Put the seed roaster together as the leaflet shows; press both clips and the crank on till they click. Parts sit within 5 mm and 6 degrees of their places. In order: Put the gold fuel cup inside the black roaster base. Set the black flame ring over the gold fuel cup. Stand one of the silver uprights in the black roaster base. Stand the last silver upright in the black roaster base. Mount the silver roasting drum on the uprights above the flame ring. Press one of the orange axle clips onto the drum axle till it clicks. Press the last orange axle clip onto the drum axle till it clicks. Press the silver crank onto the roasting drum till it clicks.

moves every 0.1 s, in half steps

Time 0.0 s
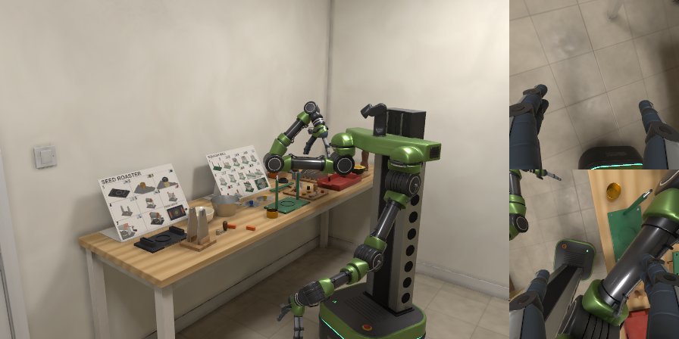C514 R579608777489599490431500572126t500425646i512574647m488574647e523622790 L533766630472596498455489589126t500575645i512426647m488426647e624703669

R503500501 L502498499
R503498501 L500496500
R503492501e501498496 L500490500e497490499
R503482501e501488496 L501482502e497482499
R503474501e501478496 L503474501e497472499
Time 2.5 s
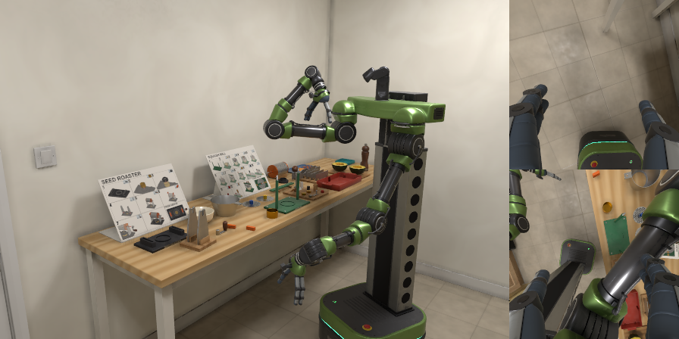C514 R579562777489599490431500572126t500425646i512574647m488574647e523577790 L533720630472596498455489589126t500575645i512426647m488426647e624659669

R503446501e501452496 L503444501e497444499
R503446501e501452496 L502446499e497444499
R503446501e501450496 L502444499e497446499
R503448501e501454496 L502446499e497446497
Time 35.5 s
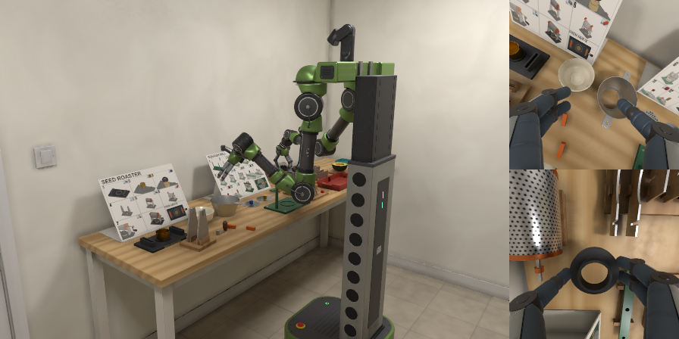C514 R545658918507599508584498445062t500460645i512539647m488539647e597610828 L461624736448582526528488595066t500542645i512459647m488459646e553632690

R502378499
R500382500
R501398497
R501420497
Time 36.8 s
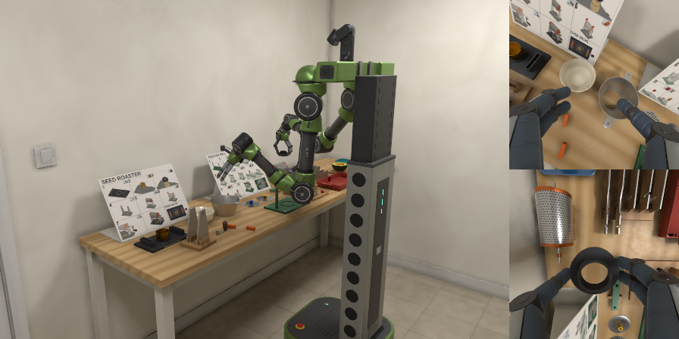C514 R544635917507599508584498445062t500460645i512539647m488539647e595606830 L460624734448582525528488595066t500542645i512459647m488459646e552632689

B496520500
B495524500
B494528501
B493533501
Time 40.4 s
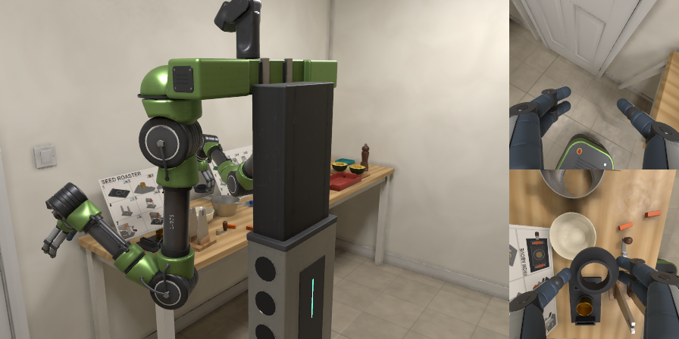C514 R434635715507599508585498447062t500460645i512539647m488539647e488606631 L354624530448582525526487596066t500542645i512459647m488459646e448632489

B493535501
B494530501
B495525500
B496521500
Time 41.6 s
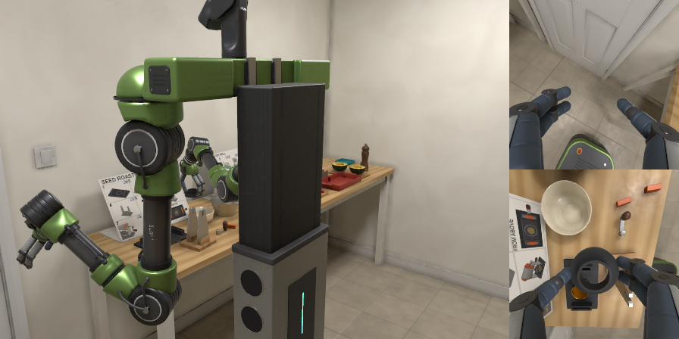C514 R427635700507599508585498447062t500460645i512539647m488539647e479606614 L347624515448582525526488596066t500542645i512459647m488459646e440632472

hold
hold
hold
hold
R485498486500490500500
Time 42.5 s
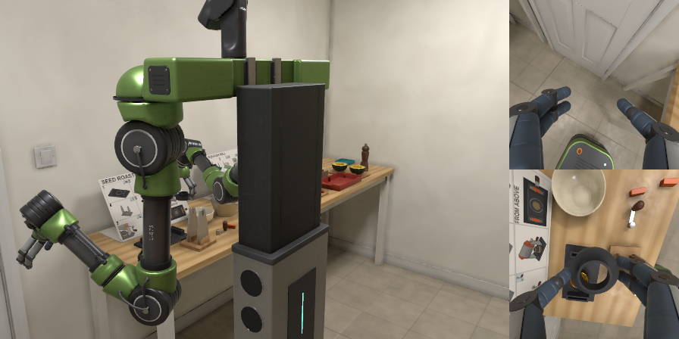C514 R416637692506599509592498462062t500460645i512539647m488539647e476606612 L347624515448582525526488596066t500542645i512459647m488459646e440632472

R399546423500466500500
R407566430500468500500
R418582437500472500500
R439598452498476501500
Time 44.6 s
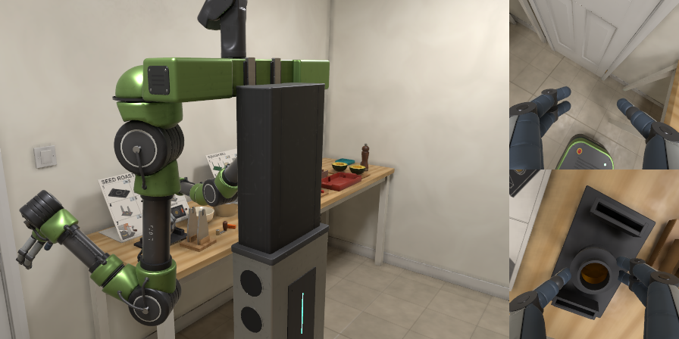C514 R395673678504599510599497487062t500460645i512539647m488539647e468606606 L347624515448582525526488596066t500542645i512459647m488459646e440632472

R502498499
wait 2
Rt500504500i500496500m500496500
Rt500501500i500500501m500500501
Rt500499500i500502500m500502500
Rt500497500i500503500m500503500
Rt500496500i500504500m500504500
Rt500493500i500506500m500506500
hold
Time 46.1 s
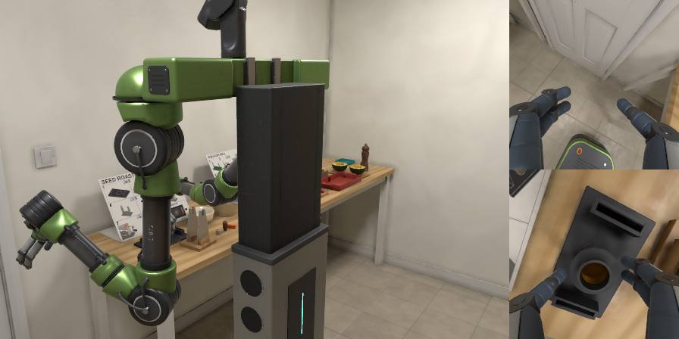C514 R395673678504599511599497487078t500451645i512547647m488547647e468606606 L347624515448582525526488596066t500542645i512459647m488459646e440632472

R501434490500502500500t500509500i500492499m500493499
R502402487502504499500t500512500i500489499m500489499
R510380482502508496500t500512500i500489500m500489500
R523368480504514495500t500512500i500488500m500488500
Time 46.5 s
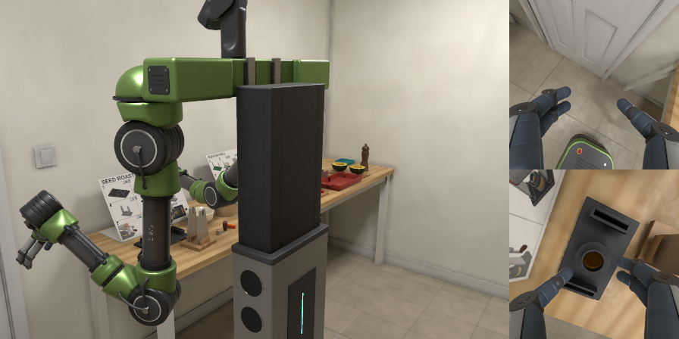C514 R395659676504599511599497485059t500462645i512538646m488538646e469608604 L347624515448582525526488596066t500542645i512459647m488459646e440632472

R539370472505524492500t500512500i500488500m500488500
R557378464507532489500t500512500i500488500m500488500
R574394452508538486500t500502500i500499500m500499500
R591416442511540484500t500505498i500496499m500496499
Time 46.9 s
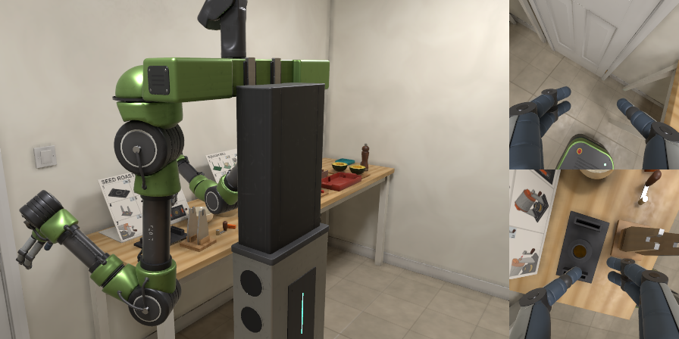C514 R404638671511598514595493469035t500474646i512526647m488527647e471612599 L347624515448582525526488596066t500542645i512459647m488459646e440632472

R607440441514536485500t500501500i500499500m500499500
R623466448516530488500t500505499i500496499m500496499
R630488465515524491500t500506499i500495499m500495499
R631506483517518493500t500501501i500498501m500498501
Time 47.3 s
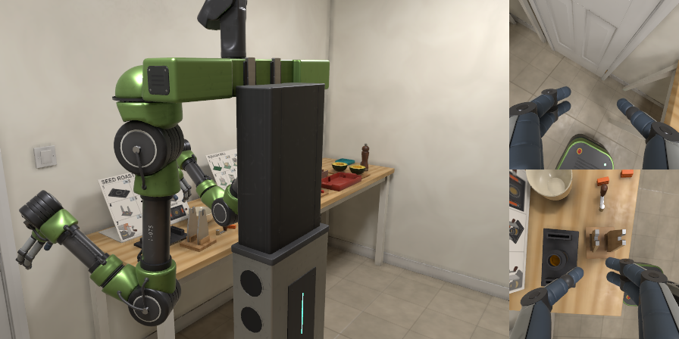C514 R423630662521596520587491451029t500477644i512524646m488524646e479620590 L347624515448582525526487596066t500542645i512459647m488459646e440632472

R612522496515514494500t500500501i500500501m500500501
R577538505t500503500i500498500m500497500
R542538508505506497500t500499500i500499500m500498500
Rt500499500
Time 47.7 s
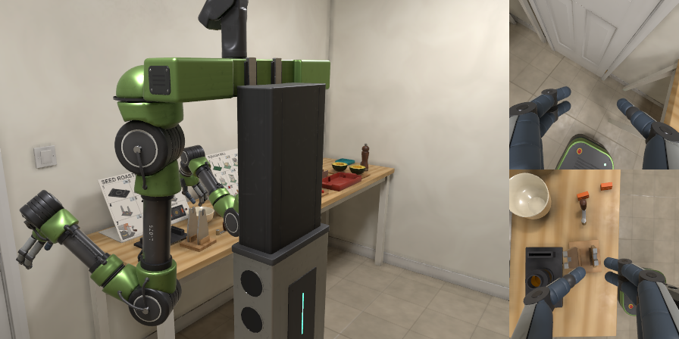C514 R438634662524594524584492446026t500479645i512522646m488523646e489625584 L347624515448582525526488596066t500542645i512459647m488459646e440632472

hold
hold
hold
R506516503
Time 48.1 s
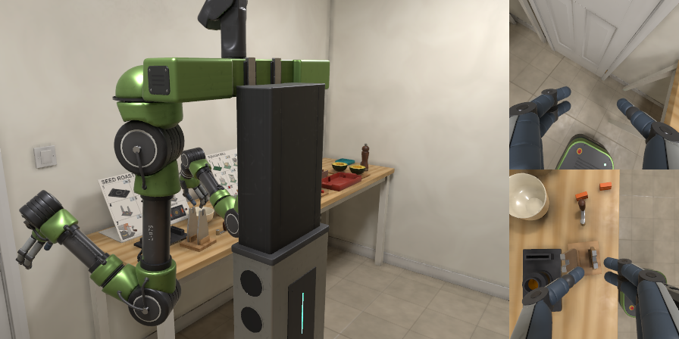C514 R439636663525594525583492445028t500477645i512522646m488522647e489626583 L347624515448582525526488596066t500542645i512459647m488459646e440632472

R511534507t500503499i500497499m500497499
R515546510t500502500i500498500m500498500
R515546510t500504499i500497499m500497499
R514542508t500508498i500494499m500494499
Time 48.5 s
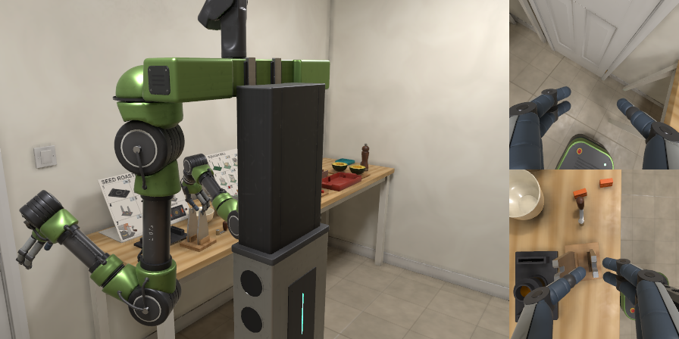C514 R441644665525594524583492445022t500480645i512520646m488519646e492627581 L347624515448582525526488596066t500542645i512459647m488459646e440632472

R511536507500500500500t500501500i500499500m500499500
R509522504t500497501i500501501m500502501
Rm500503501
Rt500497501
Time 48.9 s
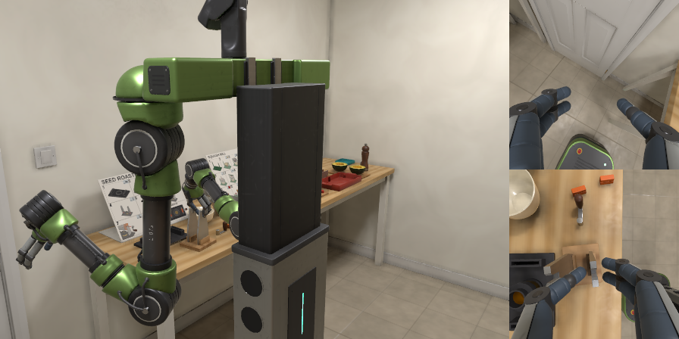C514 R442648665525594524583492445023t500479645i512519646m488519646e493627580 L347624515448582525526488596066t500542645i512459647m488459646e440632472

R502500499
Rt500504500i500495500m500495500
hold
Rt500505500i500495500
Rt500504500i500495500m500495500
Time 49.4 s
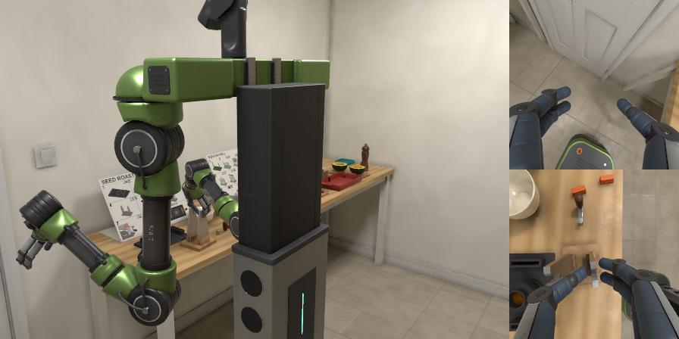C514 R442648665525594524583492445015t500483645i512515647m488515646e493627580 L347624515448582525526488596066t500542645i512459647m488459646e440632472

Rt500504500i500495500m500495500
Rt500504500i500495500m500495500
Rt500504500i500495500m500495500
Rt500504500i500495500m500495500
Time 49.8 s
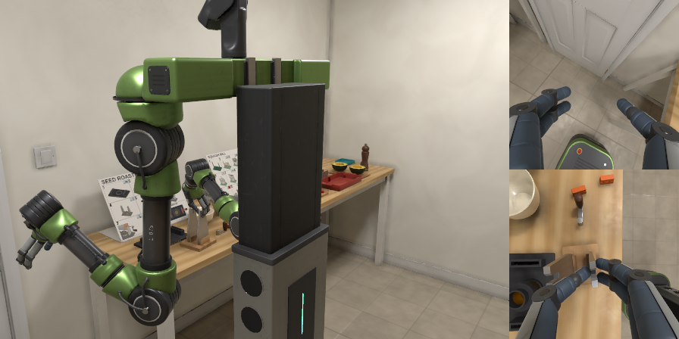C514 R442648665525594524583492445005t500487645i512510647m488510647e493627580 L347624515448582525526488596066t500542645i512459647m488459646e440632472

Rt500499500i500495500m500495500
Rt500503499i500497499m500498499
Rt500508496i500495497m500495497
Rt500514494i500493496m500493496
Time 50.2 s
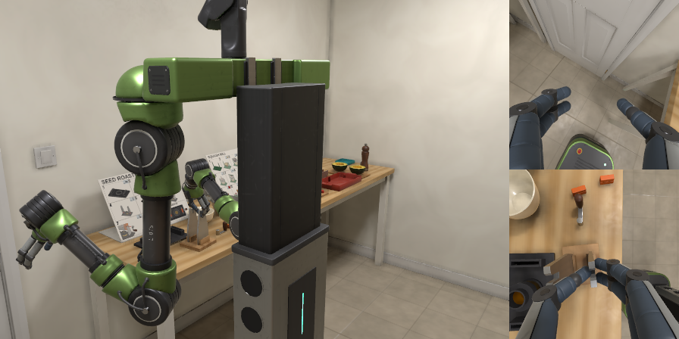C514 R442648665525594524583492445003t500488645i512508647m488508646e493627580 L347624515448582525526488596066t500542645i512459647m488459646e440632472

R502490499i500491496m500492496
R502474499
R502458499i500490496m500491496
R502450499
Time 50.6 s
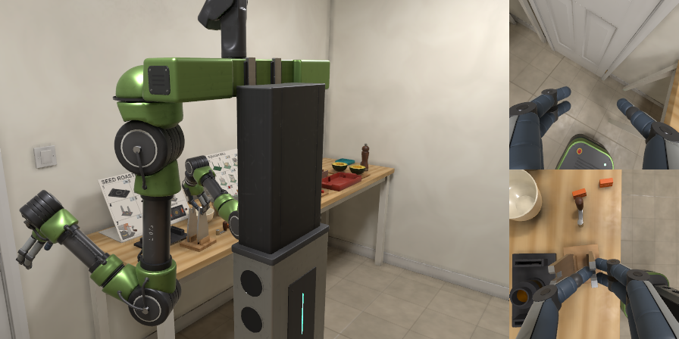C514 R442644665525594524583492445002t500489645i512508647m488508646e492627581 L347624515448582525526488596066t500542645i512459647m488459646e440632472

R500454500
hold
R501486497
hold
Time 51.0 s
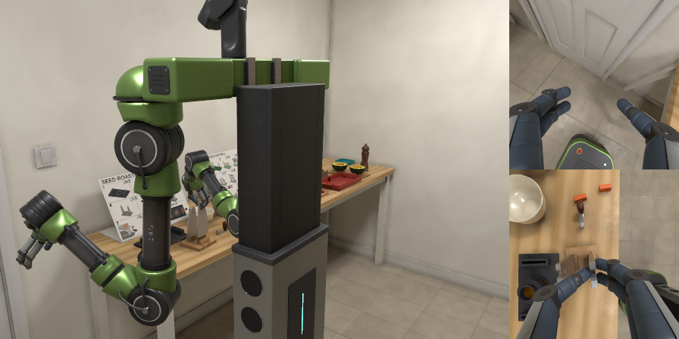C514 R442640666525594524583492445002t500489645i512508647m488508646e491626583 L347624515448582525526488596066t500542645i512459647m488459646e440632472

hold
hold
R499476498496494498500
R492456495493484497500
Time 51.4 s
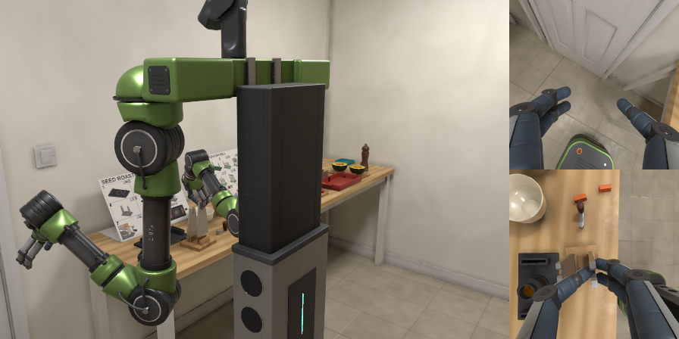C514 R442638665526594524584491446002t500489645i512508647m488508646e491626583 L347624515448582525526488596066t500542645i512459647m488459646e440632472

R470448476486466499500
R442458453478450502500
R417474438479434503500
R399484436486424504500
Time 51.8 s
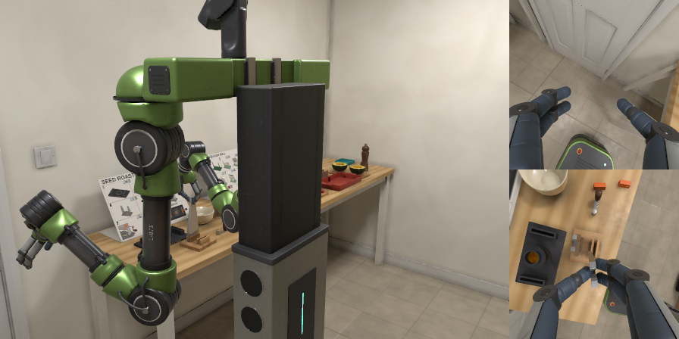C514 R431632658519596521596487475002t500489645i512508647m488508646e486623588 L347624515448582525526488596066t500542645i512459647m488459646e440632472

R387490451493418504500
R379490472498416504500
R373490494502416503500
R370492512502416503500
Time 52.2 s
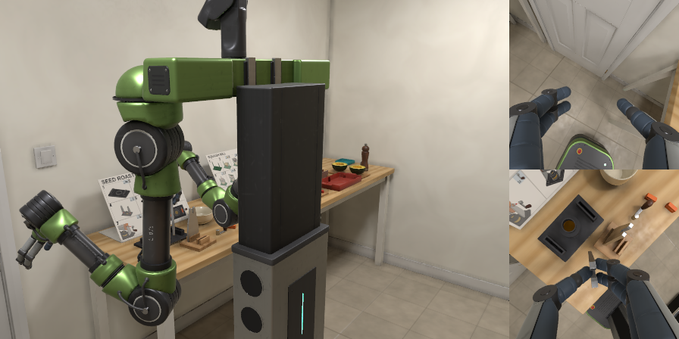C514 R410630654506596526596488524002t500489645i512508647m488508646e478619591 L347624515448582525526488596066t500542645i512459647m488459646e440632472

R369496526502416503500
R373502536502418503500
R385516541501422506500
R405530540500430507500
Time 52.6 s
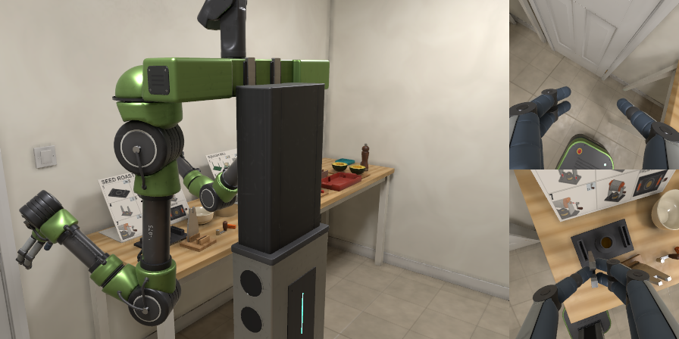C514 R390631659494596527578488561002t500489645i512508647m488508646e466609600 L347624515448582525526488596066t500542645i512459647m488459646e440632472

R440542528500450507500
R472546516500472507500
R494534506
R500516500
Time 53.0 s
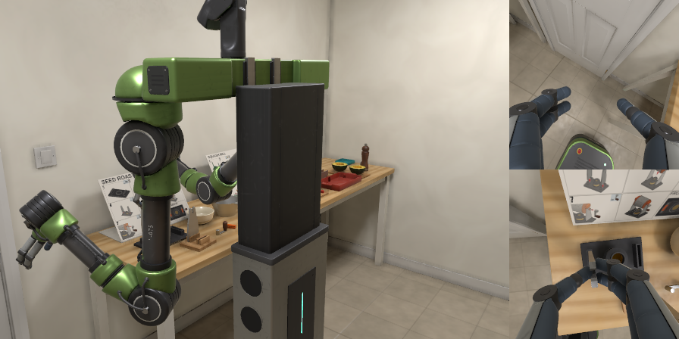C514 R382639663484596524563491577002t500489645i512508647m488508646e463603604 L347624515448582525526488596066t500542645i512459647m488459646e440632472

hold
hold
hold
hold
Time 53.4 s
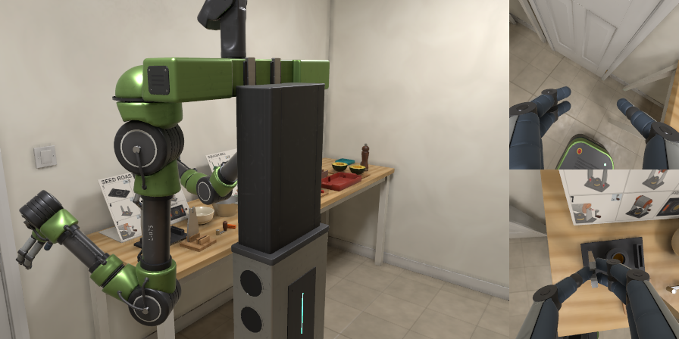C514 R382639663484596524563491577002t500489645i512508647m488508646e463604604 L347624515448582525526488596066t500542645i512459647m488459646e440632472

R504506500499498498500
R503514498
R503518498499498498500
R502516499
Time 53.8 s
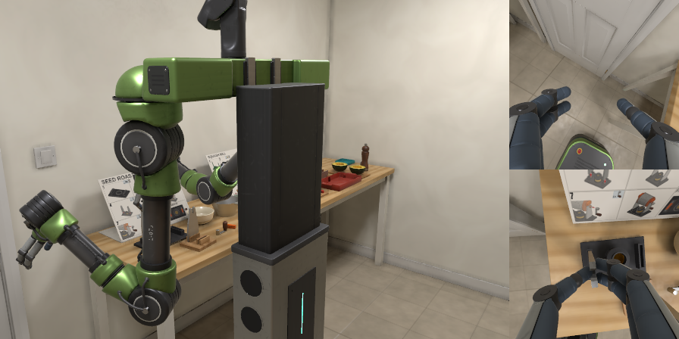C514 R382642663485596523562491578002t500489645i512508647m488508646e463603604 L347624515448582525526488596066t500542645i512459647m488459646e440632472

R498512501
R495506503
R497502502501500502500
R500500500502500503500
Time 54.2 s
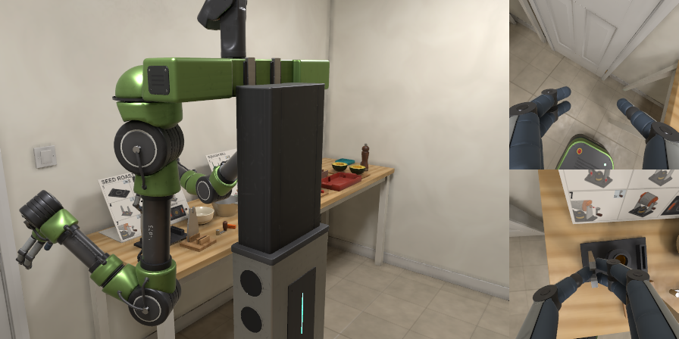C514 R381644663485596523562491578002t500489645i512508647m488508646e463603605 L347624515448582525526488596066t500542645i512459647m488459646e440632472

R505502497503500505500
R509500495503500505500
R509502492505500504500
R509500492506500506500
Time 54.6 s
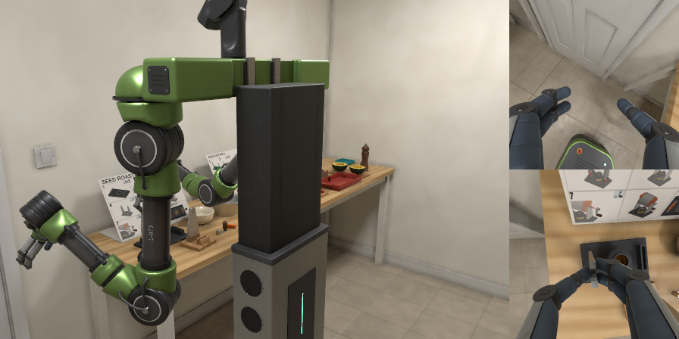C514 R382644663482595525562491578002t500489645i512508647m488508646e464605603 L347624515448582525526488596066t500542645i512459647m488459646e440632472

R509502492
R508500493503500505500
R507500496502500503500
hold
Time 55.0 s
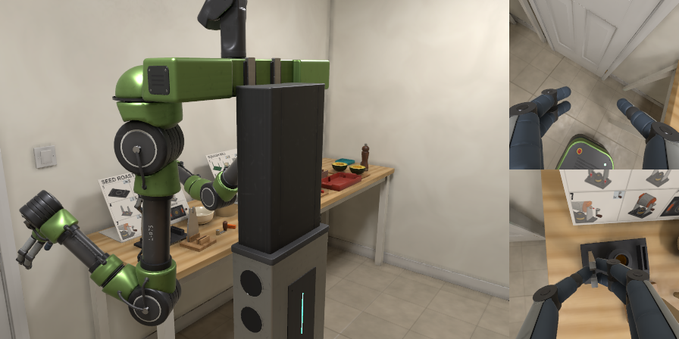C514 R383645662479594527562491578002t500489645i512508647m488508646e467608601 L347624515448582525526488596066t500542645i512459647m488459646e440632472

hold
hold
R502506496501500502500
R504516495
R506522494
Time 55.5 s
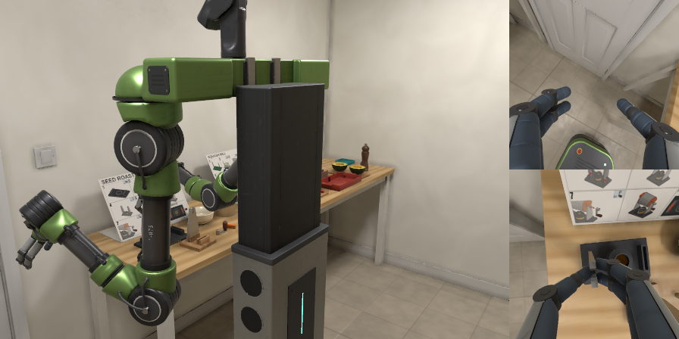C514 R383646662479594528563491578002t500489645i512508647m488508646e467609601 L347624515448582525526488596066t500542645i512459647m488459646e440632472

R503522498501500502500t500508497i500492496m500493497
R502516499t500503499i500497499m500498499
R502508499t500499500i500501500m500501500
Rt500498500i500502500m500502500
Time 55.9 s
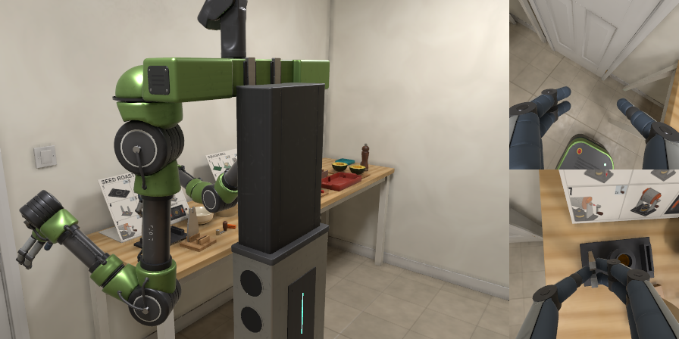C514 R384649662478593528563491578003t500488645i512509647m488509646e468610600 L347624515448582525526488596066t500542645i512459647m488459646e440632472

Rt500497500i500503500m500503500
Rt500496500i500504500m500504500
Rt500490500i500511500m500510500
Rt500493500
